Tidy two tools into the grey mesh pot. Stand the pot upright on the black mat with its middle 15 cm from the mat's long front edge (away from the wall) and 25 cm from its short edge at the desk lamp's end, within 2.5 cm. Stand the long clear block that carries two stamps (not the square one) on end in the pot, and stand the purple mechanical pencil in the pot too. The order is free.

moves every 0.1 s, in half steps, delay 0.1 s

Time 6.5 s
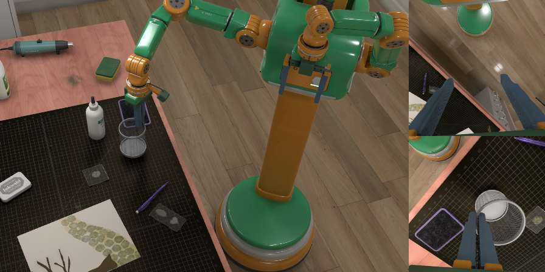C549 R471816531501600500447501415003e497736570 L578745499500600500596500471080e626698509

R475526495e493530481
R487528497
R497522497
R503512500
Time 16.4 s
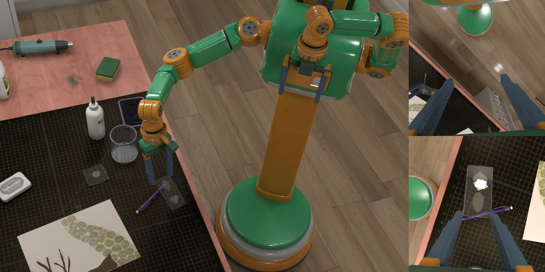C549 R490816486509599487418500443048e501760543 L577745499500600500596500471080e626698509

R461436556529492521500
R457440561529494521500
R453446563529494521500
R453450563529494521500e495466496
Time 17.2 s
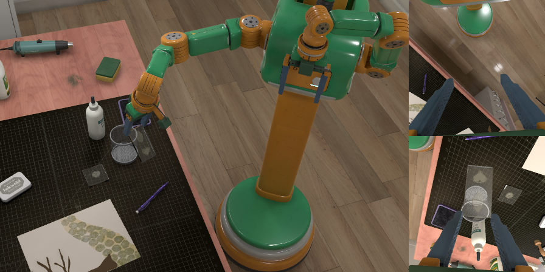C549 R469793512475593528425500434048e498746544 L577745499500600500596500471080e626698509

R461472553528494523500e496482507 Le496502499
R466478547526494525500e499484507
R472484539525494526500e500490503
R480490530526494525500e503496497
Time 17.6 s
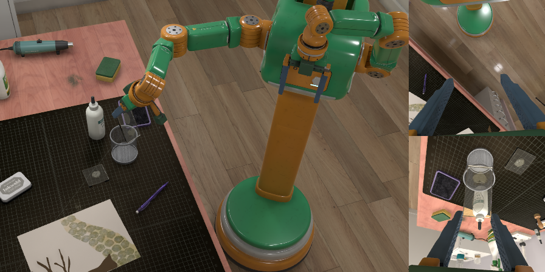C549 R461789522457579544428500431048e498743546 L577745499500600500596500471080e626697509

R488496521525494523500e505498488
R493500512519494521500e506496484
R498500506511496512500e503498490
R503498503
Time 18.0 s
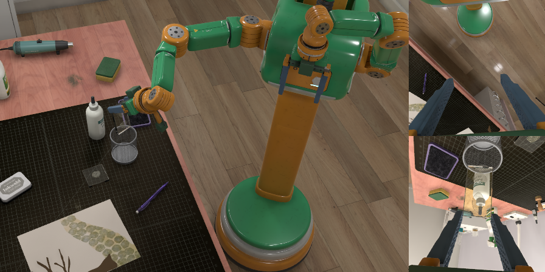C549 R458788525444564553431500428048e498743544 L577745499500600500596500471080e626698509

hold
hold
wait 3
R506498502
hold
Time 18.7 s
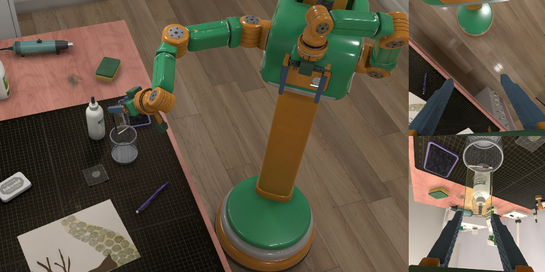C549 R458788525445564553431500428048e498743544 L577745499500600500596500471080e626698509

hold
hold
R501516496
R501534490
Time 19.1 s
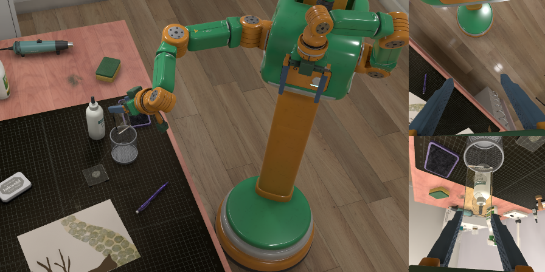C549 R459790525445564553431500428048e499743543 L577745499500600500596500471080e626698509

R501552493
R501564498
R502566501
R503562500
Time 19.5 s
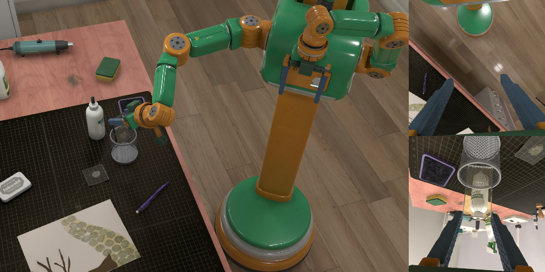C549 R458803524445564554431500428048e500749540 L577745499500600500596500471080e626698509

R504552501
R504540501
R503528500
R502520501
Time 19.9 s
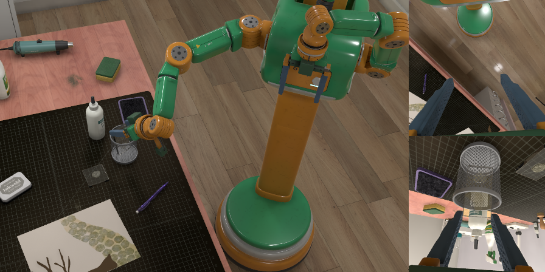C549 R458813524445564553431500428048e502753537 L577745499500600500596500471080e626698509

R503510503
hold
hold
hold
hold
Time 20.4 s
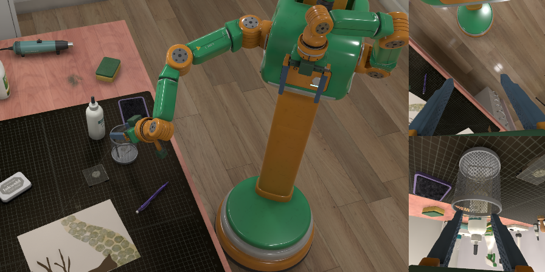C549 R458815524445565553431500428048e502754537 L577745499500600500596500471080e626698509

R502498501500500500513
hold
hold
hold
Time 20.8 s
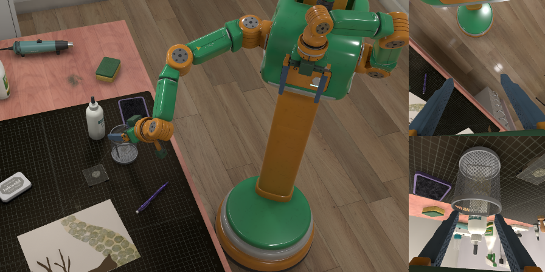C549 R458815524445565553431500428061e502754537 L577745499500600500596500471080e626698509

R504496501
R510480498500502500500
R517466498497506497500
R523472504491516492500
R528484510486524488500
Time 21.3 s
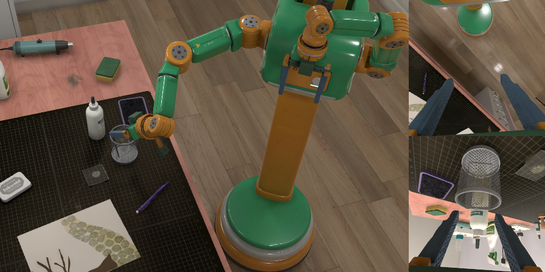C549 R460810523448567553429500430061e501752538 L577745499500600500596500471080e626698509

R530492507483528486500
R531494500483530486471
R533496491482530487500
R534500484481530489500
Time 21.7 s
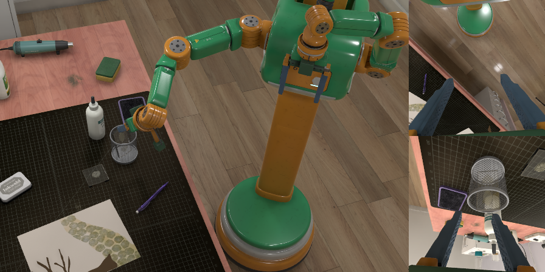C549 R467808523469579552414500450032e500749539 L577745499500600500596500471080e626698509

R531502479481530489500
R530504473479528491500
R530508470480528493500
R528510466480530493500
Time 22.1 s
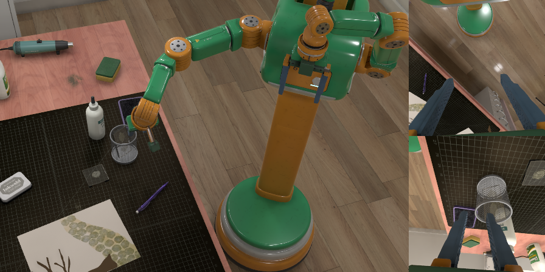C549 R474810517486588544405500470032e501749538 L577745499500600500596500471080e626698509

R526512459478530495500
R526512456477528496500
R524514455476528498500
R523518454476530498500
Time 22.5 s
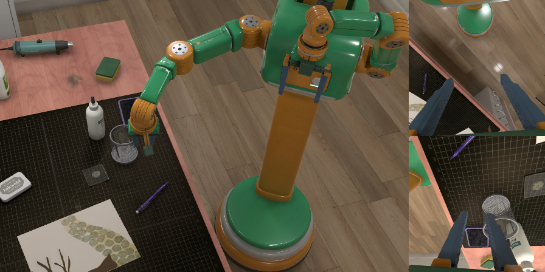C549 R479813507497595530400500492032e502750535 L577745499500600500596500471080e626698509

R520520451477530499500
R517520449477528502500
R514522449477528502500
R511522449476530504500
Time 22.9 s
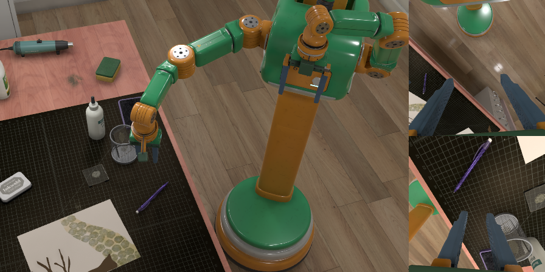C549 R482818496502599514401500515032e504752533 L577745499500600500596500471080e626698509

R507524451476530506500
R506526453476528506500
R501528454476528506500
R499528455477530509500
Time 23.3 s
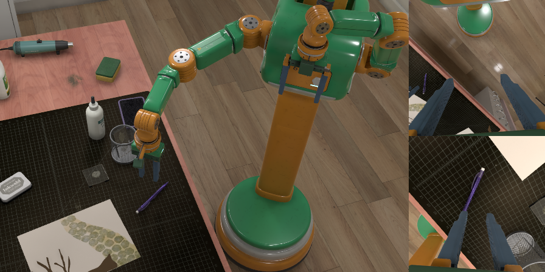C549 R483824485499600497407500537032e504755533 L577745499500600500596500471080e626698509

R493528458478530511500
R489530463480528512500
R486528470481528513500
R486524476483524512500
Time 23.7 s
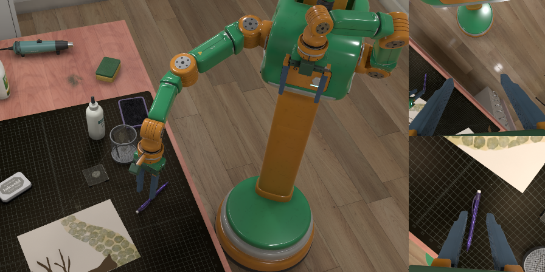C549 R480831476488598483418500557032e506758532 L577745499500600500596500471080e626698509

R490514487489514507500
hold
hold
R503498503
R503500503
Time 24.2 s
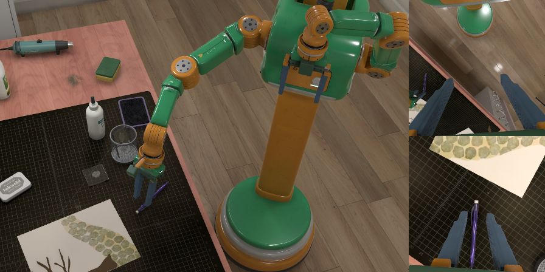C549 R479833474485597479421501562032e506760532 L577745499500600500596500471080e626698509

R507512501502498501500
R510522501502496501500
R509524502
R503522503499498502500
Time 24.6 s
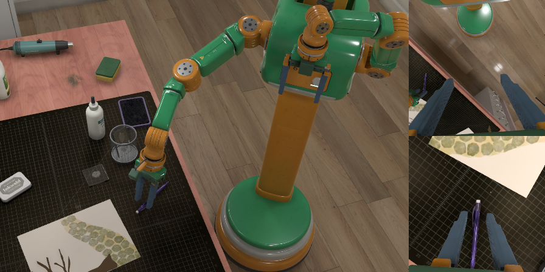C549 R480837474484597480420500560032e508762530 L577745499500600500596500471080e626698509

R503518503
R503512503
hold
hold
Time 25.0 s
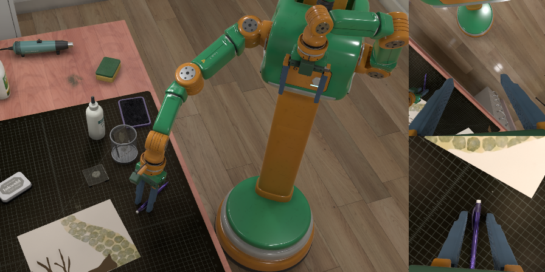C549 R480840474484597479420500560032e510763530 L577745499500600500596500471080e626698509

R503500503500500500468
hold
hold
hold
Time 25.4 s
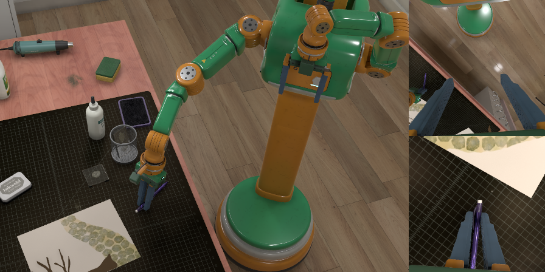C549 R479840474484597479420500560012e510764529 L577745499500600500596500471080e626698509

hold
hold
hold
hold
R502482501496504502500
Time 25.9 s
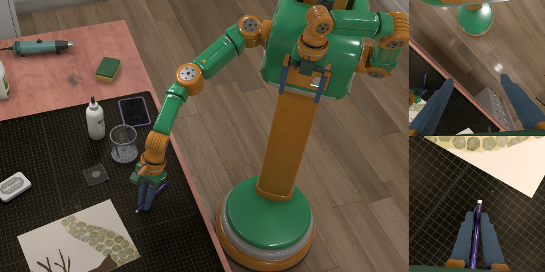C549 R480840474484597479420499560012e510764529 L578745499500600500596500471080e626698509

R500462503493510505500
R499448510488516511500
R497440516483522514500
R493438520482526516500
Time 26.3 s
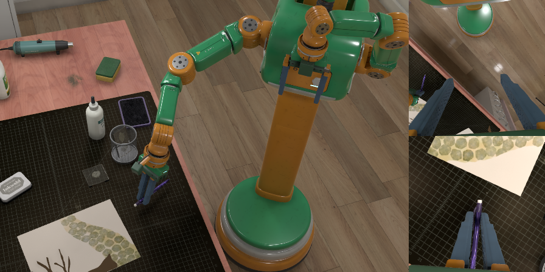C549 R479830475474593473427500569012e502758540 L577745499500600500596500471080e626698509

R488440524483526517500
R484442528485526518500
R480442533486526520500
R476444538486526523500
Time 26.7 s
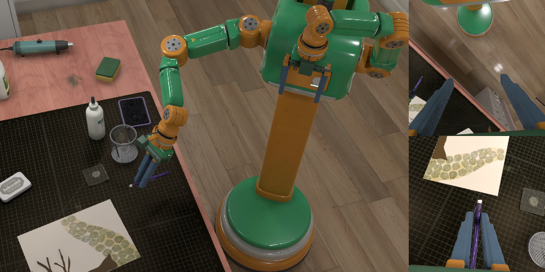C549 R476817481456584468442500581012e498754549 L577745499500600500596500471080e626698509

R474446541488528524500
R473448545489528522500
R470450548489526522500
R469452550491526524500
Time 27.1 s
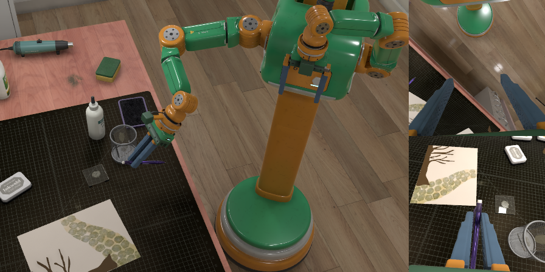C549 R470806490437572471459501591012e496751556 L577745499500600500596500471080e626698509

R468454551492528525500
R468454551494528526500
R469458550495528527500
R468462551497528526500
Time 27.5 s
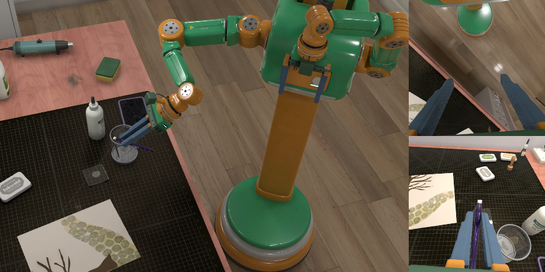C549 R463796501420557481478500597012e496750560 L577745499500600500596500471080e626698509

R469464550497528526500
R470466548498528527500
R473470545501528527500
R477476543501526527500e499492479
